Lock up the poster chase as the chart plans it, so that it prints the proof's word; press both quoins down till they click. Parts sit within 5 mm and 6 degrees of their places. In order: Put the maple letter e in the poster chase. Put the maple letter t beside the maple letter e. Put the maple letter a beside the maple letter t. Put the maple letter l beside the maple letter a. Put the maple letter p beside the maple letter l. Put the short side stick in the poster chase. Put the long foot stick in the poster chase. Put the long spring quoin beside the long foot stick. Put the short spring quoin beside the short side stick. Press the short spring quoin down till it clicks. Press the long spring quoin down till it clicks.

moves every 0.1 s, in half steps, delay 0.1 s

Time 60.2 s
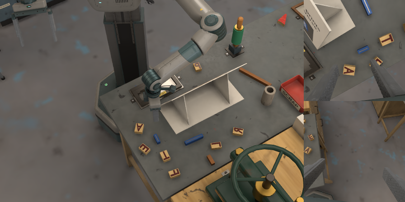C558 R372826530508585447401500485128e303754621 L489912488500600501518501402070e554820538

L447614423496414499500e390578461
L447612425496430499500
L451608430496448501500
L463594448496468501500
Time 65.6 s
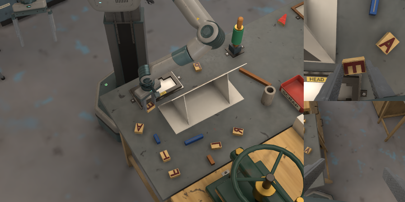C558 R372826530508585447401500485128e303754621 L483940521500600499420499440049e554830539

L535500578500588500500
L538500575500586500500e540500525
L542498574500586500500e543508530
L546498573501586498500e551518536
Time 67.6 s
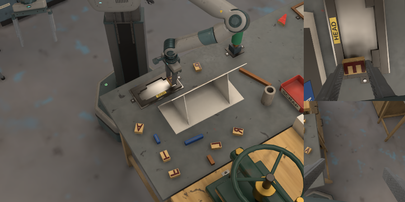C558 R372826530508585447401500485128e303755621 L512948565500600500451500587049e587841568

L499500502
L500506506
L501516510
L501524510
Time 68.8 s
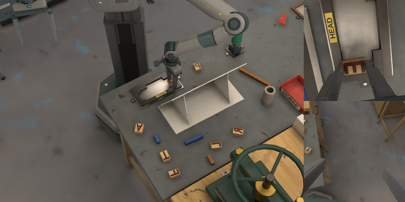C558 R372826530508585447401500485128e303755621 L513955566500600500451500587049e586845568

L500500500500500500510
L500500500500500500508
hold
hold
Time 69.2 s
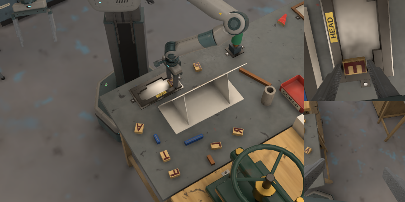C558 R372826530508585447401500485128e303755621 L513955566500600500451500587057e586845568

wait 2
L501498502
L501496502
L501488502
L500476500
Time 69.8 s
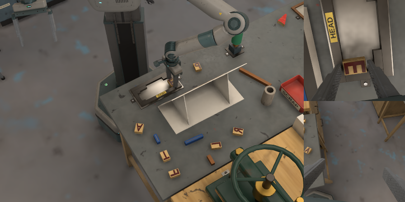C558 R372826530508585447401500485128e303755621 L513955566500600500451500587057e586845568

L495456495
L488442485500492500500
L471444460500470500500
L458458441500444500513e466484457
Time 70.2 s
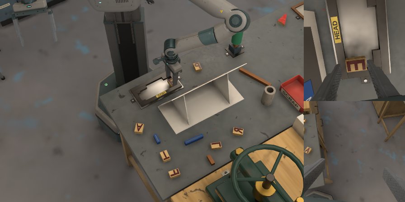C558 R372826531508585447401500485128e303755621 L512947564500600500448500586057e587841568

L451474432500424500500
L453486438500414500500
L458492443500410500500
L459494447500408500500
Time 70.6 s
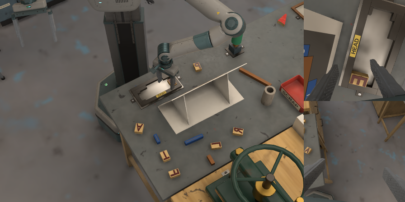C558 R372826530508585448401500485128e303754621 L504943553500600500416500555070e581840561

L461494446498408501500
L461496446498408501500e466520472
L461498444498410501500e466518472
L462498444498410501500e462520473
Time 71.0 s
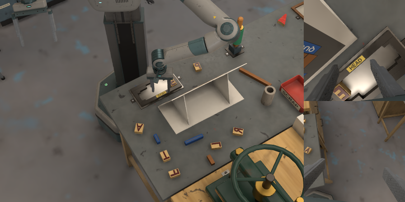C558 R372826531508585447401500485128e303754621 L497942543501600500400501502070e576845556

L462498444501410502500e465520476
L466498443499408502500
L470498440498408501500
L472498439498410501500
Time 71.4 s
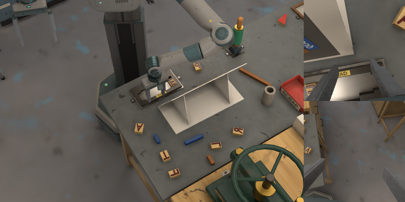C558 R372826530508585447401500485128e303754621 L490942532500600500414500449070e569848552

L475498438498410501500
L479498435498410501500
L483498434498410501500
L487498435498410501500e469512483
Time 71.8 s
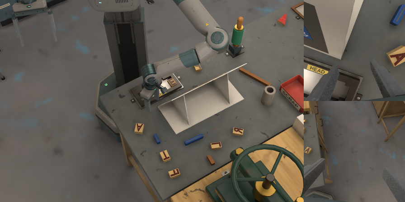C558 R372826530508585447401500485128e303754621 L486942521501600500454500411070e564852549

L493498434498410501500e471510485
L496498431498410501500e474510486
L501498419499412502500e471510485
L511498402498418501500
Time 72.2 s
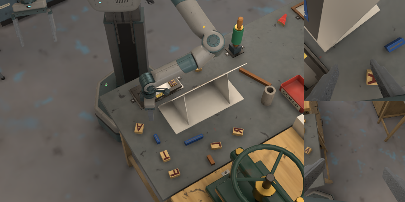C558 R372826530508585447401500485128e303754621 L485942509501600500507500400070e559854546

L525498382498442501500
L539498366
L551498356
L557498355
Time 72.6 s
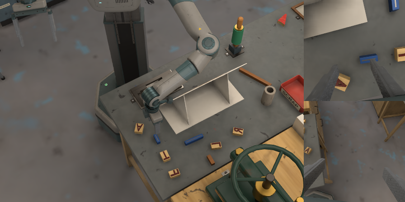C558 R371826530508585447401500485128e303755621 L489942488500600501539501408070e552854543

L557498363
L556502374
L543514404
L529528439
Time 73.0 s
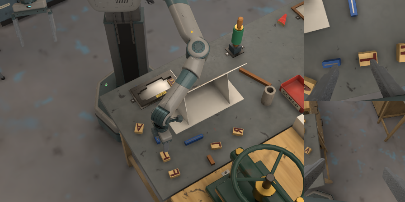C558 R372826530508585447401500485128e303754622 L499943464500600501539501408070e541854537

L517526469
L510516489
hold
hold
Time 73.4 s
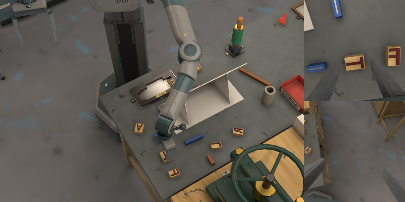C558 R371826530508585447401500485128e303755622 L501947458500600500538500408070e532855535

hold
L496508499500500500496
L493522498
L492536500
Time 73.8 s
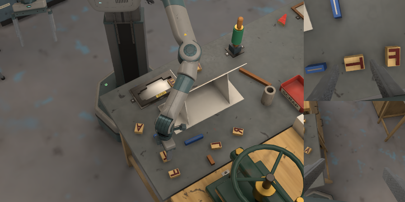C558 R372826531508585447401500485128e303755622 L501948458500600500538500408066e532856535

L496542501
L499538502
L503528503
L501514504
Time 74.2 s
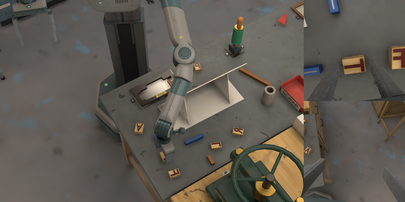C558 R371826530508585447401500485128e303755622 L500955457500600500538500408066e526859534

hold
L501500504
hold
hold
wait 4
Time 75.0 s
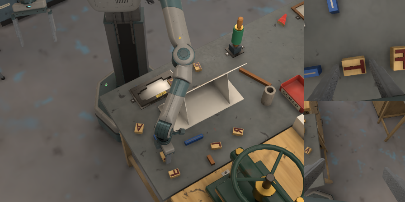C558 R371826530508585447401500485128e303755622 L500956457500600500538500408066e525861535

L501498504500500500460
L501498504500500500460
L501498504500502500460
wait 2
L501496504498500501460
L501496504498500501490
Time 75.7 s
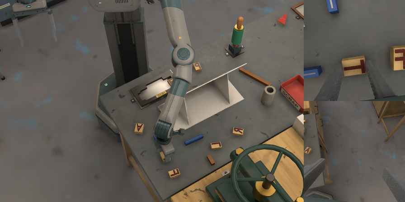C558 R371826530508585447401500485128e303755622 L500957457500600500537500407049e525861535

L503498503500500500490
L503492503500500500490
L501480504
L501458504
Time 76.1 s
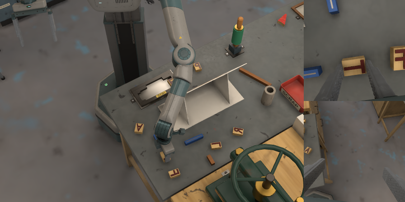C558 R371826530508585447401500485128e303755622 L500956457500600500537500407049e525861535

L501436504
L494426516
L482430542501498502500
L466446575
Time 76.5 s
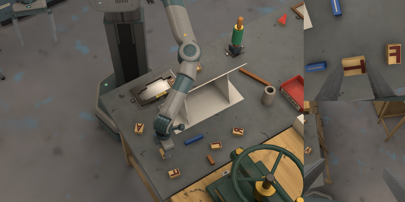C558 R371826530508585447401500485128e303755622 L500946459500600499538499407049e531856535

L451464604502496501500
L440478625
L435488637502496501500
L435496645502494501500
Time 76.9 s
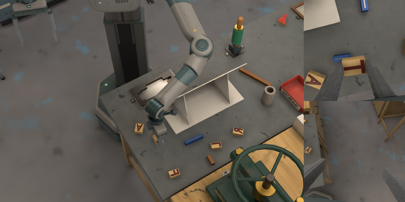C558 R372826531508585447401500485128e303755622 L491940476500600499539498408049e545852538

L442500650502494501500
L456500654502494501500
L475500657502494501500
L496500658
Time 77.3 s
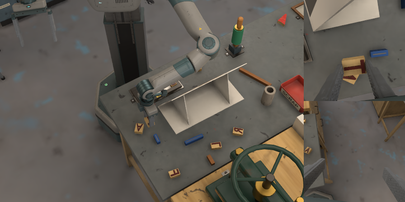C558 R371826530508585447401500485128e303755621 L481940501500600498542498409049e553854543

L518500656504494501500
L538500653e569508550
L558502648502494499500e578504560
L571502643502494499500e587500570
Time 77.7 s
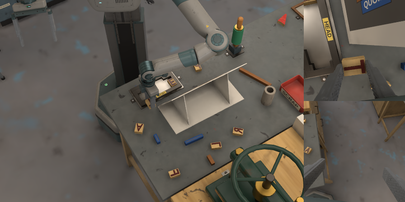C558 R372826530508585447401500485128e303755621 L485940528500600499545499411049e564857551

L580504640502494499500e587500580
L581508636e584500585
L579514626502496501500e577500589
L564526603e562502577
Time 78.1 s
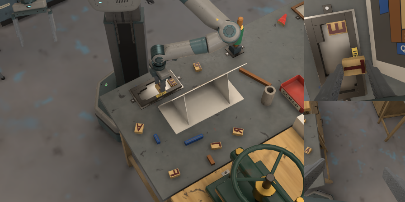C558 R372826531508585447401500485128e303754621 L498941551500600499548499412049e579857564

L540540566
L519542534
L505528511
L501512504
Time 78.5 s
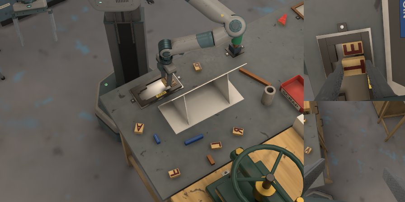C558 R372825531508585447401500485128e303754621 L505947562499600500549500413049e587858575

hold
hold
hold
hold
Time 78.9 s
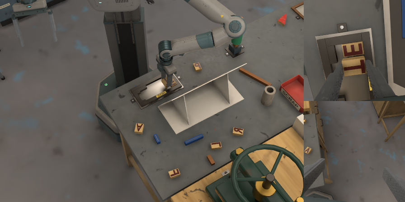C558 R372826530508585447401500485128e303754621 L505948562499600500549500413049e587859575

hold
L498500501
hold
hold
L500498500
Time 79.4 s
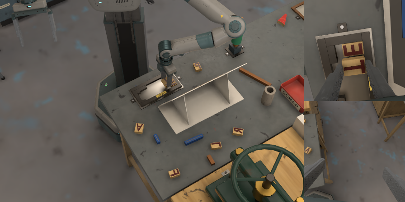C558 R372826530508585447401500485128e303754621 L505948562499600500549500413049e586859575

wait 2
L496508501499500498500
L494520502499498498500
L494528502
L499530502
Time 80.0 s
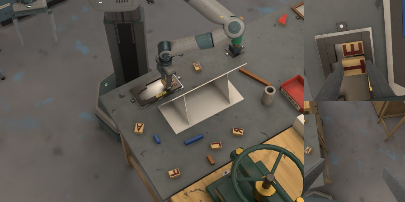C558 R372826531508585447401500485128e303754621 L504950562500600500549500413049e585860574

L501524502
L502518501
L504510501
L508504500
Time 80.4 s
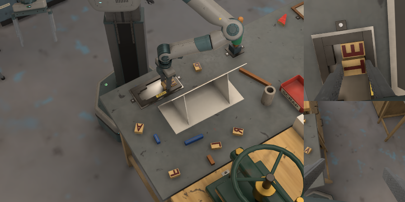C558 R372826530508585447401500485128e303754621 L504954562500600500549500413049e584863575

hold
L504500501
hold
L502500499500500500510
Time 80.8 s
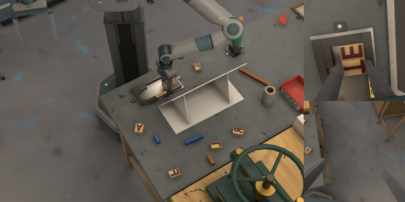C558 R372826530508585447401500485128e303754621 L505955562500600500549500413049e585863576

L502500499500500500508
hold
hold
hold
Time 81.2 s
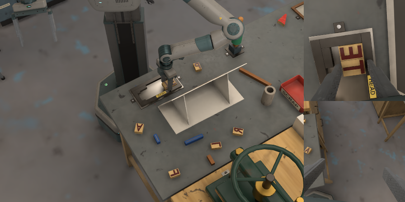C558 R372826530508585447401500485128e303754621 L505955562500600500549500413057e585863576

hold
L499488502
L499474502
L496454499
L487442491499502498500
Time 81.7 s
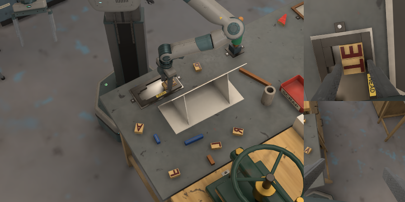C558 R372826530508585447401500485128e303754621 L505953562500600500549500413057e585862576

L456442468500510500500e467482447
L425452443500518500513e434490416
L401470421500530500500e407496396
L389484409499538498500
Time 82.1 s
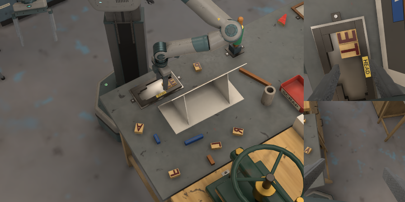C558 R372825531508585447401500485128e303754621 L497944555500600500543500410070e581859568

L393494400500542500500
L402496393500544500500
L420496383500544500500
L433496373498544501500
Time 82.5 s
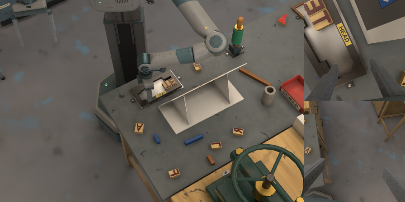C558 R371826530508585448401500485128e303754621 L479943537501600500519500402070e563859551

L451498362498542501500
L465498358498542501500
L476500360499538502500
L483506372499530502500
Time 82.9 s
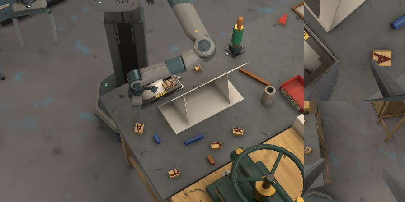C558 R371826530508585447401500485128e303754621 L470943513501600501493501400070e549856541

L490518406498518501500
L495530443
L500526477
L502516493496502501500
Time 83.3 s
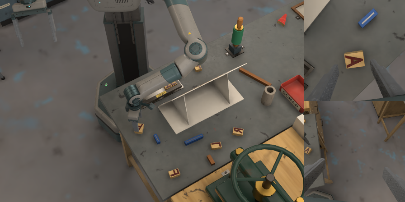C558 R371826530508585447401500485128e303754621 L468946497501600501483501402070e539855537

hold
L504500501498500501500
hold
L503500503500500500496
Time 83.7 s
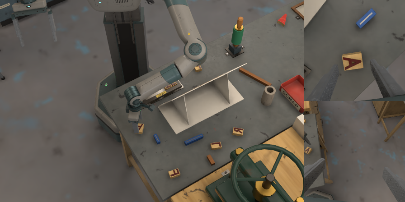C558 R371826531508585447401500485128e303754621 L468948496500600500482500402070e539857537

L504508507500498500500
L505520511
L504534509
L503542505
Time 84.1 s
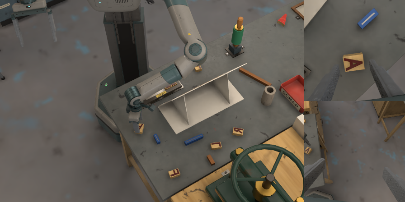C558 R371826530508585447401500485128e303754621 L468950497500600500483500401066e539857538

L501538504
L502528501
L502516501
L502506501
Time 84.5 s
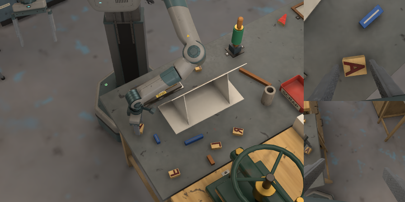C558 R371826530508585447401500485128e303754621 L468956497500600500483500401066e538861539

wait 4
L502498501
hold
hold
L502498501501500502460
L502498501500500500460
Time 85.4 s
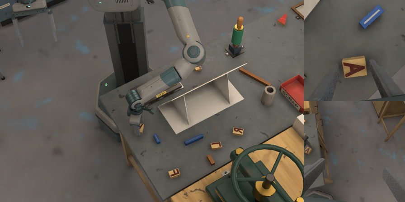C558 R371826530508585447401500485128e303754621 L469957497500600500483500401066e538862539

L502498501500500500460
L502498501498500501490
L502492501498500501490
L503480503500500500490
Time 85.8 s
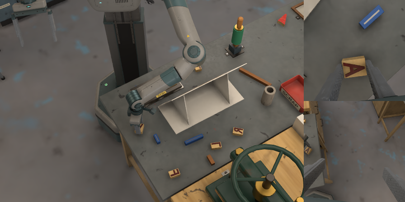C558 R371826530508585447401500485128e303754621 L469957497500600500483500401049e538862539

L501460504500500500500e506474492
L501436504
L505424513500498500500
L514424529500494500500
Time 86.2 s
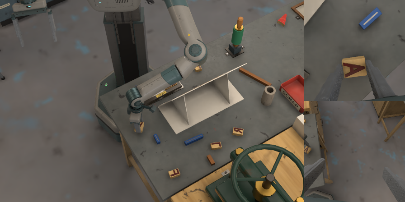C558 R371826530508585447401500485128e303755621 L469951497500600499483499401049e540858538

L528442559500484500500
L545466592502472501500
L555486616502460501500
L563496630502454501500
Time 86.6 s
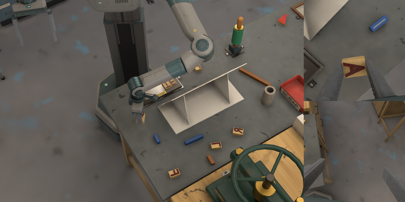C558 R371826530508585447401500485128e303755622 L473941506500600499491499400049e548853540

L562500635502452499500
L562500635502452499500
L562502635502454499500e576514563
L562502635502454501500e576512567
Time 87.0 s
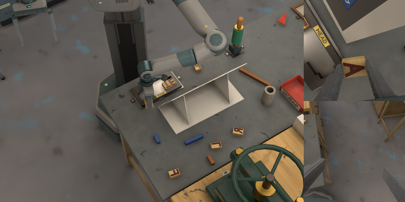C558 R372826531508585447401500485128e303755621 L483940528500600499519499402049e564855550

L561508631502458501500
L555518622502464501500
L543530594502474499500
L525542557
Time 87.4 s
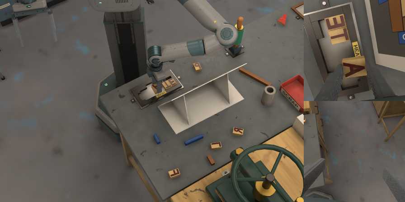C558 R372826531508585447401500485128e303755621 L493942551499600499544500410049e577858563

L510540524
hold
hold
hold
